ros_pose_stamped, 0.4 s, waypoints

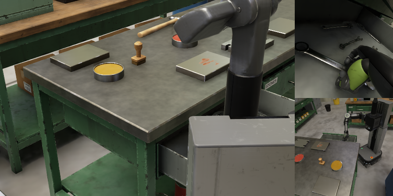R 548 -96 603, 10 24 -97, 93 -38 0, 15, tips 19 30 97, 20 71 98, 7 50 63, -12 48 56, -26 46 52. Camera -653 188 1505, 88 -1 -48, -2 -100 -1
pose: {position: {x: 0.5480, y: -0.0960, z: 0.6030}, orientation: {x: -0.823, y: -0.552, z: -0.109, w: 0.073}}
gripper: {position: 0.0147}
thumb: {thumb_x: 0.0189, thumb_y: 0.0298, thumb_z: 0.0969}
index: {index_x: 0.0200, index_y: 0.0714, index_z: 0.0985}
middle: {middle_x: 0.0067, middle_y: 0.0499, middle_z: 0.0628}
ring: {ring_x: -0.0122, ring_y: 0.0477, ring_z: 0.0560}
little: {little_x: -0.0260, little_y: 0.0456, little_z: 0.0517}

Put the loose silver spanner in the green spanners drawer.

pose: {position: {x: 0.5480, y: -0.0953, z: 0.6051}, orientation: {x: -0.823, y: -0.552, z: -0.109, w: 0.073}}
gripper: {position: 0.0209}
thumb: {thumb_x: 0.0189, thumb_y: 0.0254, thumb_z: 0.0969}
index: {index_x: 0.0195, index_y: 0.0756, index_z: 0.0984}
middle: {middle_x: 0.0068, middle_y: 0.0496, middle_z: 0.0700}
ring: {ring_x: -0.0122, ring_y: 0.0454, ring_z: 0.0610}
little: {little_x: -0.0259, little_y: 0.0428, little_z: 0.0562}
